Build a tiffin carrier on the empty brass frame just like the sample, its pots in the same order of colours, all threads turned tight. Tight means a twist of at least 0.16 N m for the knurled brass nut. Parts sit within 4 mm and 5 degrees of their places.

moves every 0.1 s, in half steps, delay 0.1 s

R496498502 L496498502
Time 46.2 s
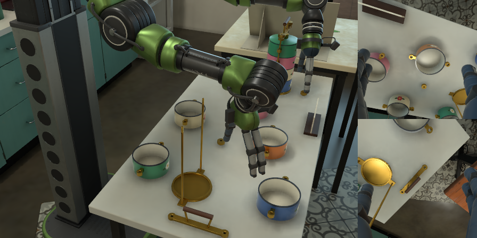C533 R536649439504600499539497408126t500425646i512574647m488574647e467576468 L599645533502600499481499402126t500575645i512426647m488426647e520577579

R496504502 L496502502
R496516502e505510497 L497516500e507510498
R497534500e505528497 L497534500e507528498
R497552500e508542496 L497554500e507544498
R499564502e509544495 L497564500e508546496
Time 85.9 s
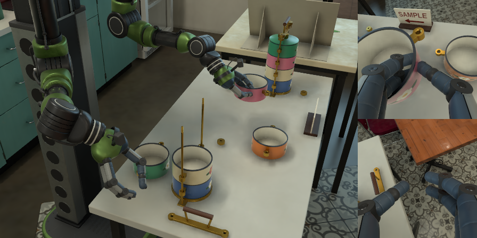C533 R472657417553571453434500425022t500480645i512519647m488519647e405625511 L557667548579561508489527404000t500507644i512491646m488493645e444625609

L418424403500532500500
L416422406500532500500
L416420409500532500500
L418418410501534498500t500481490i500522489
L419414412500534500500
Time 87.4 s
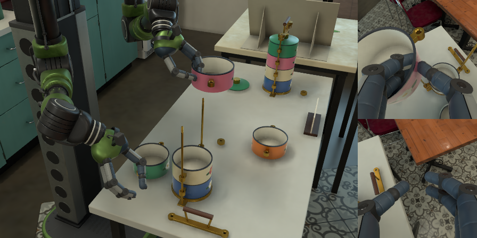C533 R472657416553571453434500425022t500480645i512519647m488519647e405625511 L506620488563561451425529440000t500507644i512491646m488493645e457626597

L429526412500538500500
L444542426500530500500
L461550449500522500500
L476548469500514500500i500523488m500510496
L487538487
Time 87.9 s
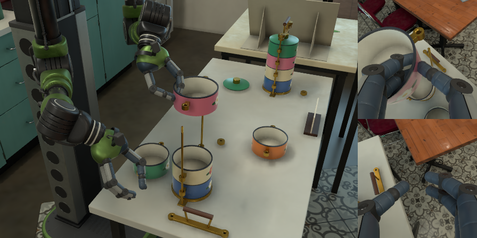C533 R471657416553571453434500425022t500480645i512519647m488519647e405625511 L493627471550561439414529458000t500507644i512491646m488493645e459625588

L495526496
L497512500
L499504502
hold
hold
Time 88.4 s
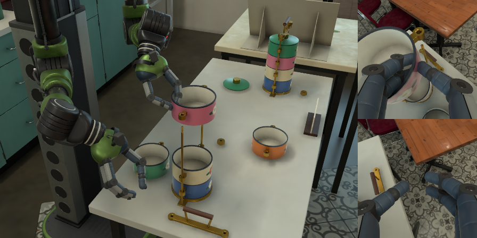C533 R471657416553571453434500425022t500480645i512519647m488519647e405625511 L492632470548561438413529460000t500507644i512491646m488493645e459625589

L499498504498500499500
hold
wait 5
L499496504
hold
hold
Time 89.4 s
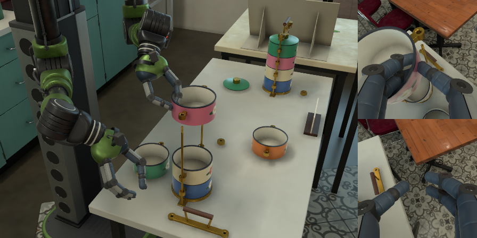C533 R472657416553571453434500425022t500480645i512519647m488519647e405625511 L492632470549561437413528460000t500507644i512491646m488493645e459625589

hold
L498504503
L498512503
L498524503
L498532503500500500500
L498540503
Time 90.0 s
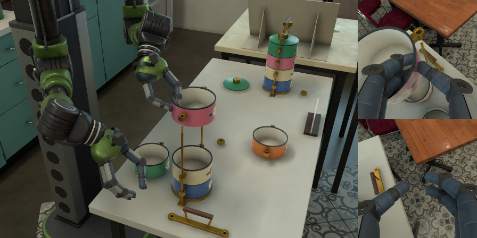C533 R471657416553571453434500425022t500480645i512519647m488519647e405625511 L492634470549561437413529460000t500507644i512491646m488493645e459625590

L499548504
L500566503
L500588503
L498608503i500523487m500510496
L498618503
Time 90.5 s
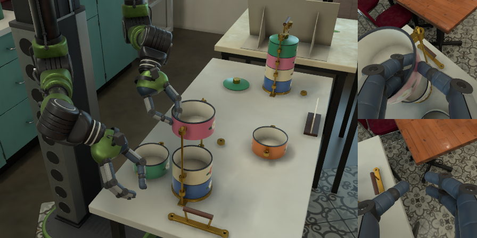C533 R471657416553571453434500425022t500480645i512519647m488519647e405625511 L492646470548561437413528460000t500507644i512491646m488493645e458625593

L498612503
L499596504
L499566504
L499540504500500500500t500486493i500518491m500507497
L499518502t500495498i500506497m500503499
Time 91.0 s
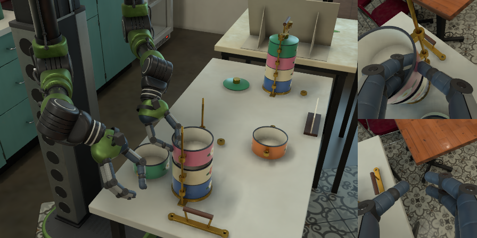C533 R472657416553571453434500425022t500480645i512519647m488519647e405625511 L492668470548561437413528460000t500507644i512491646m488493645e457626595

Lt500501500i500499500m500499500
Lt500502500i500498500m500498500
Lt500503500i500497500m500497500
Lt500504500i500497500m500496500
Lt500510500i500492499m500490500
Lt500509501i500494500m500491501
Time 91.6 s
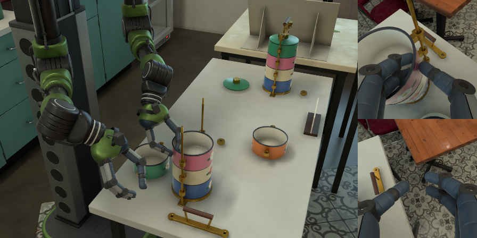C533 R471657416553571453434500425022t500480645i512519647m488519647e405625511 L492670470548561437413528460005t500511645i512487647m488490646e457626595

L499498504
hold
hold
Li500499500
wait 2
L499492502
L499482502
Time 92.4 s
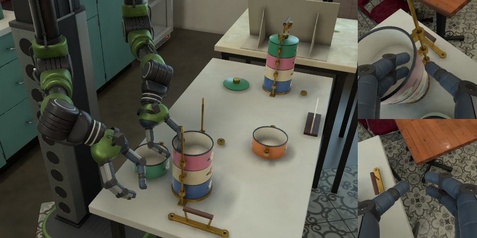C533 R471657416553571453434500425022t500480645i512519647m488519647e405625511 L492670470548561437413528460021t500520645i512481646m488481647e457626595

R499498507500500503500 L499466507
R500498513 L499452514497500500500
R505498529501498511500 L504438534493502502500
R509496547502496517500 L508430557486504505500
R514490569505492526500 L517430589478506506500
